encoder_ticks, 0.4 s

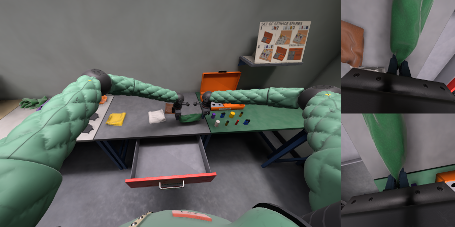R joints 82 49 -110 92 83 -64 -44, 803 -346 869, 0 1 -100, 100 -2 0, 9. L joints 88 7 -120 78 94 -60 -21, 807 -124 870, 0 0 -100, -100 2 0, 8. Torso joints 818. Base. Head -5 44. Camera 150 -13 1580, 71 -6 -70, -9 -100 0
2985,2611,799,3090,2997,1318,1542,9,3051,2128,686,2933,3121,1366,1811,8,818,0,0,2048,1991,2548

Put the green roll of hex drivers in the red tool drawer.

2992,2607,796,3140,2979,1309,1599,4,3076,2170,667,3008,3109,1381,1839,4,816,0,0,2048,1989,2549
